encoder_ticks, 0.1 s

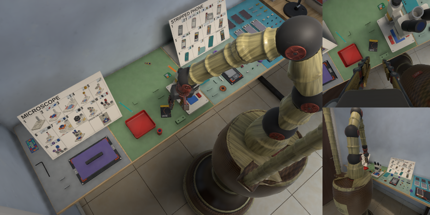R joints -20 0 26 123 -12 25 67, 437 124 1014, 15 -4 -99, -59 -81 -5, 41. Torso joints 280. Base. Camera 119 619 2092, 29 -35 -89, -73 -68 3
1818,2046,2341,3442,1908,2333,2811,41,280,0,0,2048

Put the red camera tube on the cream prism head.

1767,2130,2341,3388,1975,2340,2616,41,280,0,0,2048
